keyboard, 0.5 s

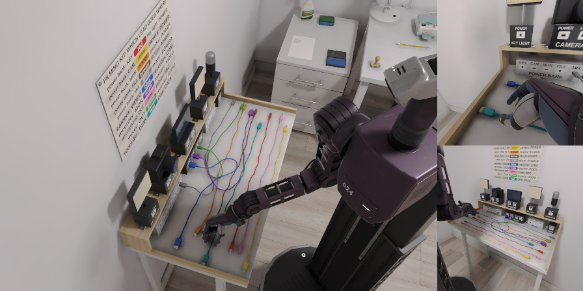R -30 1226 556, -24 76 -60, -93 1 37, 11, tips 13 22 104, 13 57 105, 5 36 63, -8 34 55, -18 33 50. Base. Camera 2048, 0 78 62, 100 0 0

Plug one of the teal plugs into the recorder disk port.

> a12 f26 s31 e5
